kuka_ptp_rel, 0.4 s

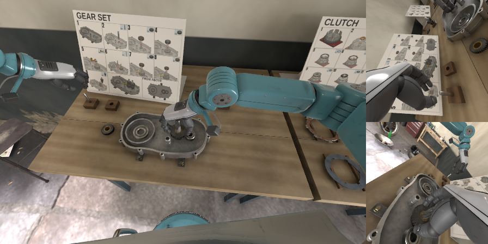R joints 76 35 -80 117 64 -59 11, 424 -18 54, 0 0 -100, 35 94 0, 47, tips 15 12 124, 24 74 125, 6 75 125. L joints 72 56 -57 80 98 -56 -65, 620 325 105, 37 6 -93, -33 94 -7, 23, tips 15 -28 125, 23 -65 125, 6 -66 125. Torso joints 256. Base. Head -6 55. Camera 161 -8 479, 57 -6 -82, -11 -99 0

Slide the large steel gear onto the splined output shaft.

R: PTP_REL {A1 -0.34, A2 -0.09, A3 -0.17, A4 -0.25, A5 -0.35, A6 0.26, A7 -0.13}
R: GRIP(51.9)
R: SET_thumb({thumb_x -0.7, thumb_y -19.3, thumb_z 2.1})
R: SET_index({index_x 1.5, index_y 11.2, index_z 1.6})
R: SET_middle({middle_x 0.2, middle_y 9.7, middle_z 2.2})
L: GRIP(23.0)
